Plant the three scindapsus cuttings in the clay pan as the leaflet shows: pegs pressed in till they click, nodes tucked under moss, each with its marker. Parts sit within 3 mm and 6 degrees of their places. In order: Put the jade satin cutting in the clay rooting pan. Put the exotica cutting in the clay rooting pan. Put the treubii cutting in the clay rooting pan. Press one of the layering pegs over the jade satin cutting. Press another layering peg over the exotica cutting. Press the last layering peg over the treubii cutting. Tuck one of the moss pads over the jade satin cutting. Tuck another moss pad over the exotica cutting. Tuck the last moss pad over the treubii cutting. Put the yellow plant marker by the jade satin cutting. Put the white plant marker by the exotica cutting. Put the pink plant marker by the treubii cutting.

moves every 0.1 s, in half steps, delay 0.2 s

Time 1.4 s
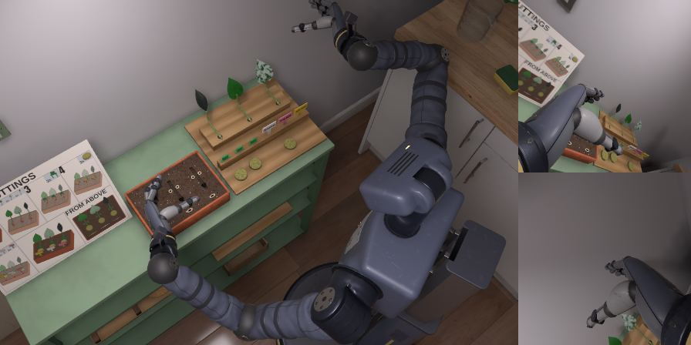C562 R537750502413528541541495591096t515488623i521606624m504606625r487607622l472604602e630780488 L454799395551519584586494449096t515512623i521394624m504394625r487393622l472396602e501849321

hold
B500500503
B498500510
B497500521
R499498496 B495500532
L499500496 B494500542
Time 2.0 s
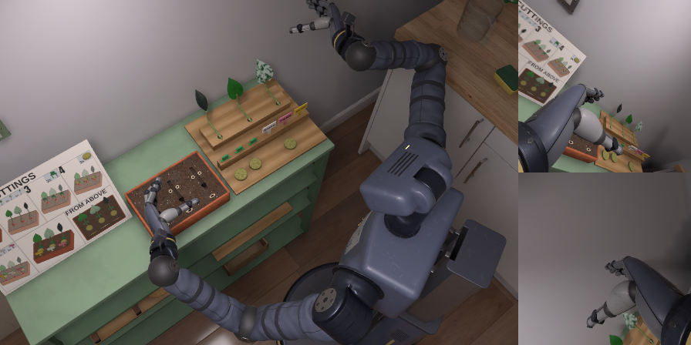C562 R535750501412528539539495592096t515488623i521606624m504606625r487607622l472604602e628780488 L453800392550519585587494450096t515512623i521394624m504394625r487393622l472396602e502849320

L499500496 B492500550
R499500498 B491500558
R499500498 L501500498 B490499565
B489499571
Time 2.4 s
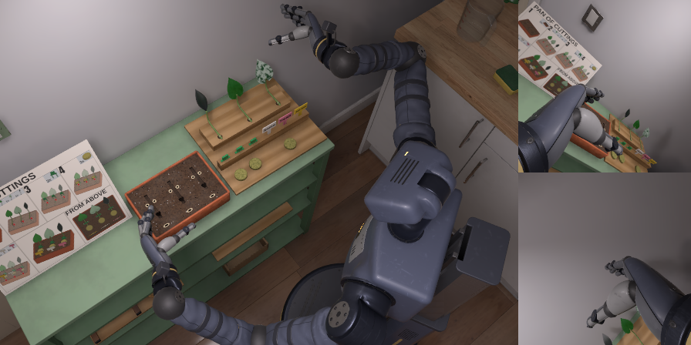C562 R517750489408528527527495596096t515488623i521606624m504606625r487607622l472604602e614780490 L452800371538519591592494462096t515512623i521394624m504394625r487393622l472396602e508849307

L499500496 B488499574
B488499577
L502498499 B488499579
B488499580
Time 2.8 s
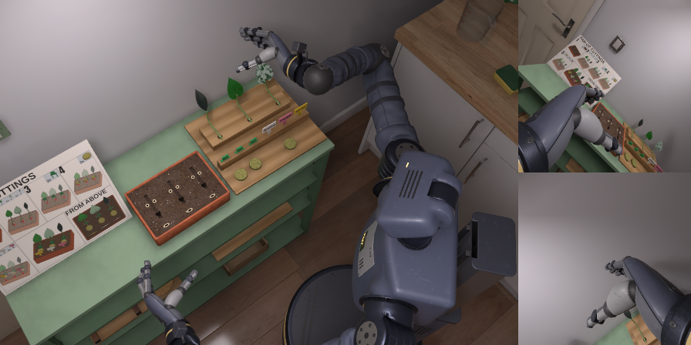C562 R493750466404528507505495600096t515488623i521606624m504606625r487607622l472604602e588780488 L455800337517519597598494483096t515512623i521394624m504394625r487393622l472396602e524849287

B488499578
B488499576
B489499571
B490499566
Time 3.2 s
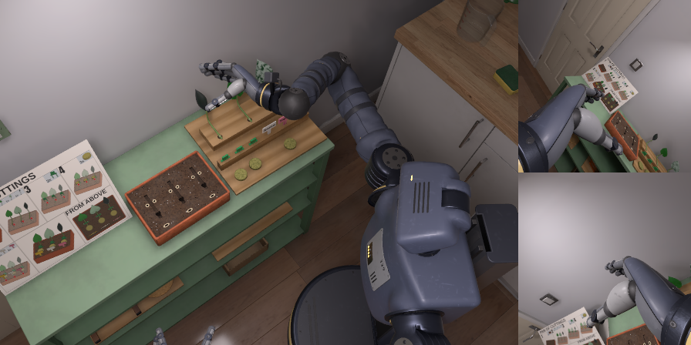C562 R471750432406528481478495598096t515488623i521606624m504606625r487607622l472604602e554780477 L469800297491519598599494510096t515512623i521394624m504394625r487393622l472396602e552849266

B491499559
B492499552
B493500543
R501500502 L499500502 B494500534
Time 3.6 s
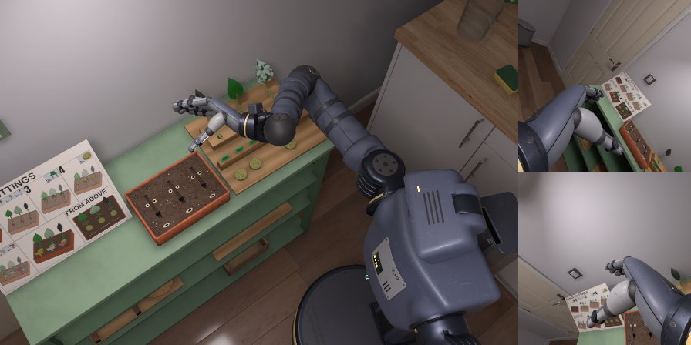C562 R463750409411528465463495593096t515488623i521606624m504606625r487607622l472604602e538780468 L483800275475519595596494527096t515512623i521394624m504394625r487393622l472396602e567849259

R501500504 B496500524
B498500514
R499500504 L497500503 B502500505
R499500502 B511500501
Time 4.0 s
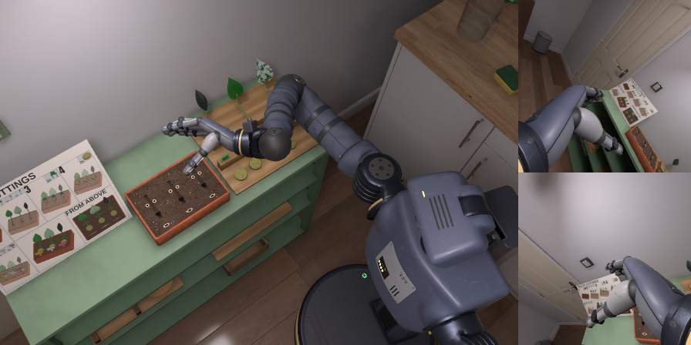C562 R460750395414528457454495589096t515488623i521606624m504606625r487607622l472604602e528780460 L493800264466519592593495536096t515512623i521394624m504394625r487393622l472396602e580849255

B524500501
B537500503
B548500505
B556500506
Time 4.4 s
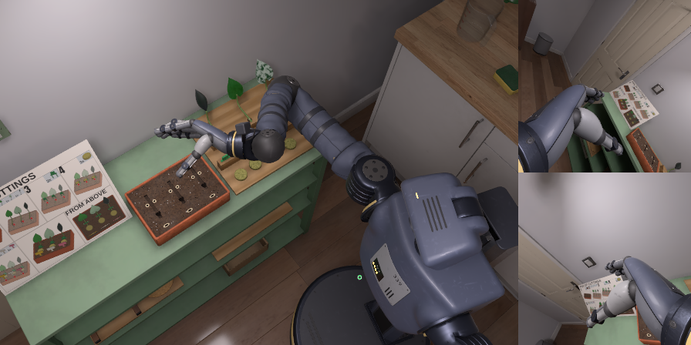C562 R455749393414528457454495588096t515488623i521606624m504606625r487607622l472604602e523780458 L487799262465519592593495536096t515512623i521394624m504394625r487393622l472396602e576849254

B560500506
B560500506
B557500505
B551500505
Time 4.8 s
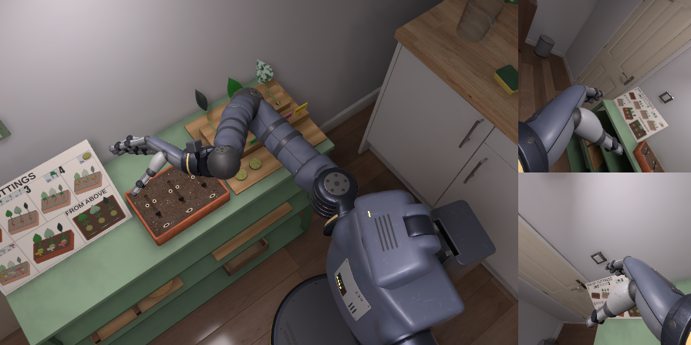C562 R430750382415528455452495588096t515488623i521606624m504606625r487607622l472604602e500780448 L464800251464519591593494537096t515512623i521394624m504394625r487393622l472396602e555849245

B542500504
B529500503
B515500501
L509494503 B504500497
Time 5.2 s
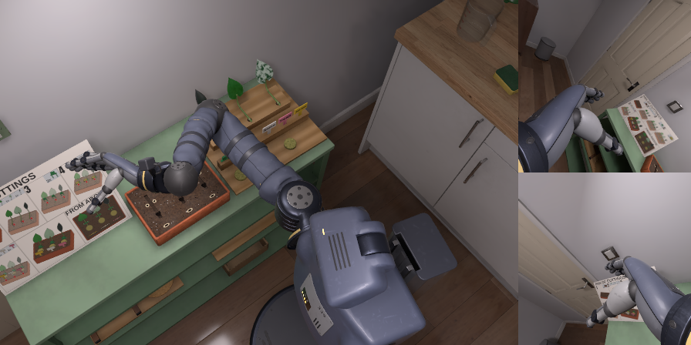C562 R409750372416529454451495587096t515488623i521606624m504606625r487607622l472604602e477780439 L446800241463519591592494538096t515512623i521394624m504394625r487393622l472396602e536849236

B498500489
B496500480
L499500502 B496500470
R497502503 B495500462
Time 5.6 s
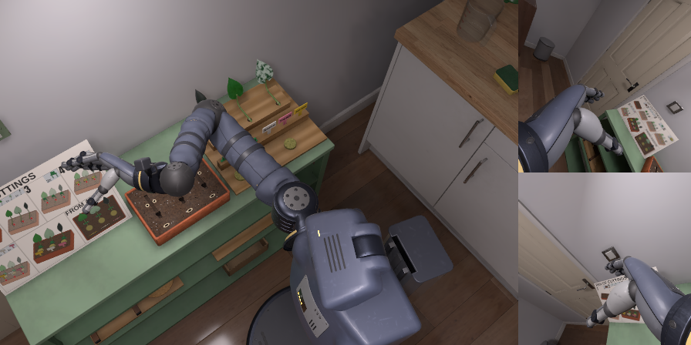C562 R409750374415528456452495588096t515488623i521606624m504606625r487607622l472604602e475780438 L444799243464519592593495537096t515512623i521394624m504394625r487393622l472396602e532849235

L499500502 B494500454
R505498503 L501498504 B493500447
R505498503 B492501440
B491501434
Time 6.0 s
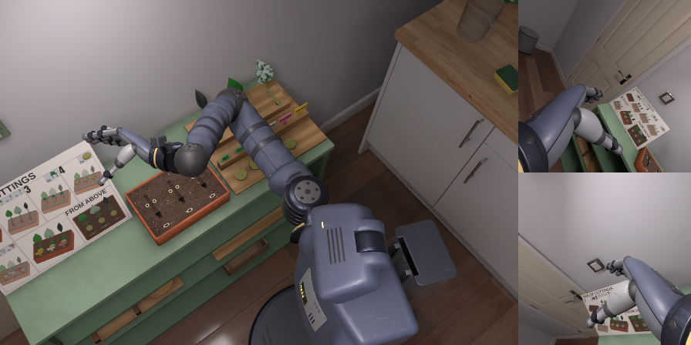C562 R417750393410528466463495593096t515488623i521606624m504606625r487607622l472604602e489780448 L436800259476519595596494526096t515512623i521394624m504394625r487393622l472396602e524849240

R501500502 B491501429
L501500502 B490501426
B490501422
B490501420
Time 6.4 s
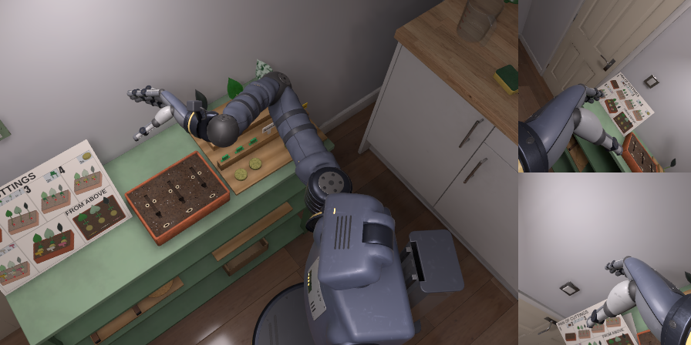C562 R441750427405528488486495599096t515488623i521606624m504606625r487607622l472604602e527780465 L427800292499519598600494503096t515512623i521394624m504394625r487393622l472396602e507849255

B489501419
B489501420
B489501420
B490501423
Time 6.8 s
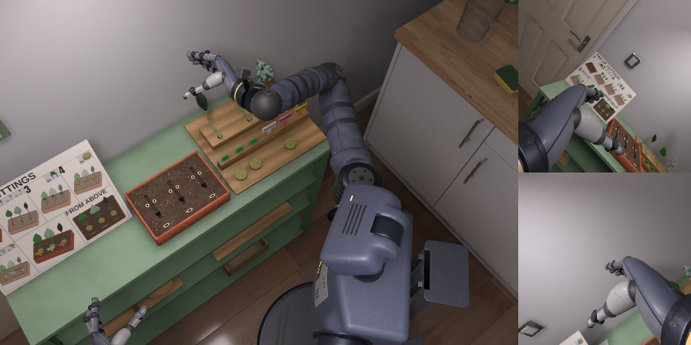C562 R468750453404528509507495600096t515488623i521606624m504606625r487607622l472604602e556780471 L427800324520519596598494481096t515512623i521394624m504394625r487393622l472396602e498849268

B490501426
B491501431
B492501436
B493501443
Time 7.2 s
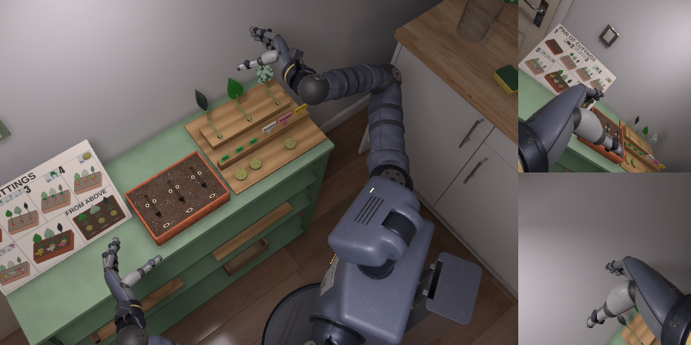C562 R504750473409528530530495595096t515488623i521606624m504606625r487607622l472604602e593780470 L434800357541519589591494459096t515512623i521394624m504394625r487393622l472396602e490849286

B493501450
L499500496 B494501457
B495500465
R498500499 B497500474
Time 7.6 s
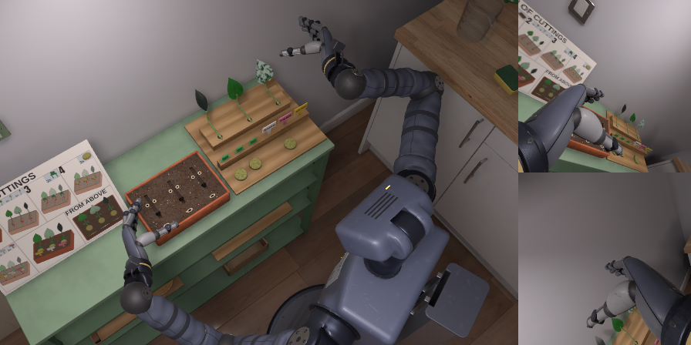C562 R532750482415528545546495589096t515488623i521606624m504606625r487607622l472604602e621780463 L443800380556519581583494444096t515512623i521394624m504394625r487393622l472396602e486849301

R496500499 L498500499 B498500483
R493500498 L495500497
hold
hold
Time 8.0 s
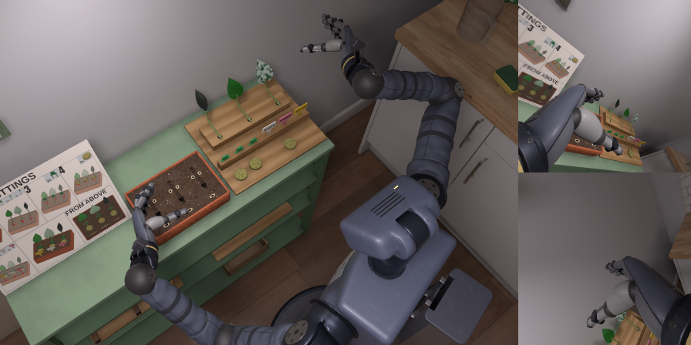C562 R544750484419528551552495585096t515488623i521606624m504606625r487607622l472604602e634780459 L448799388561519577579494439096t515512623i521394624m504394625r487393622l472396602e486849309

hold
R502500501
hold
hold
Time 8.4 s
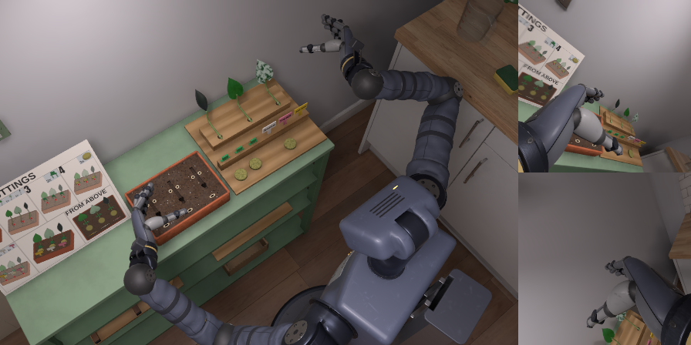C562 R543750484419528551552495585096t515488623i521606624m504606625r487607622l472604602e633780459 L448799388561519577579494439096t515512623i521394624m504394625r487393622l472396602e485849308

hold
R500502500 L500502500
R500514500e500514500 L500514500e500514500
R500532500e500532500 L500532500e500532500
R500542500e500542500 L500542500e500542500
R500538500e498542501 L500538500e498540501
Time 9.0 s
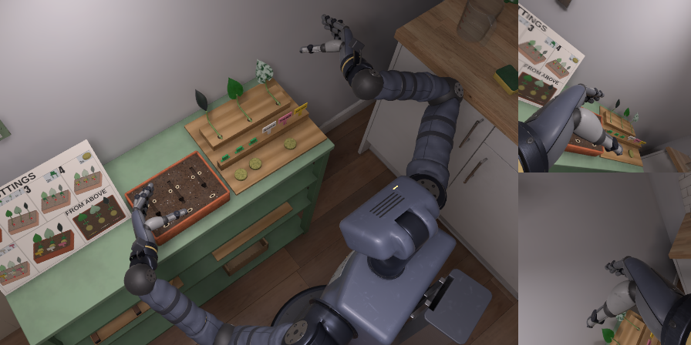C562 R543751484419528551552495585096t515488623i521606624m504606625r487607622l472604602e634781459 L448801388561519577579495439096t515512623i521394624m504394625r487393622l472396602e486850308

R500526500e498530501 L500526500e498530501
hold
L500502500
hold
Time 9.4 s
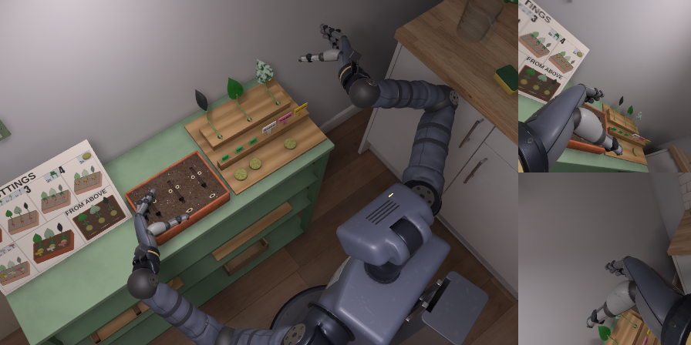C562 R543760484419528551552495585096t515488623i521606624m504606625r487607622l472604602e633790459 L448809388561518577579494439096t515512623i521394624m504394625r487393622l472396602e485858308

hold
R500502500
hold
Ri499500500m500491500r500498500
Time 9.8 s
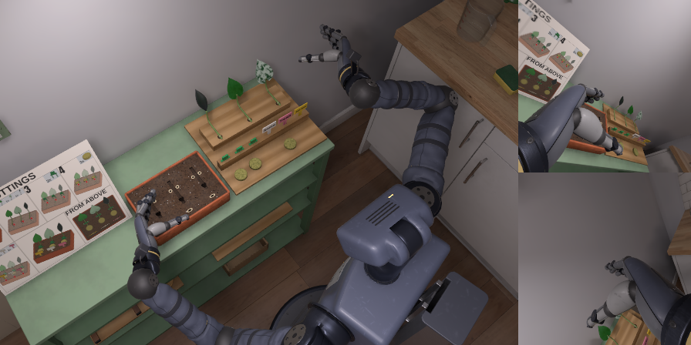C562 R543759484419528551552495585096t515488623i521606624m504606625r487607622l472604602e634790459 L448809388561519577579494439096t515512623i521394624m504394625r487393622l472396602e485858308

Ri497500500m500470494r500475500l501490505
Ri495500500m501447474r501445484l504460505
Ri495500500m502448453r502440459l507437484
Rm502468456r503460446l506447458
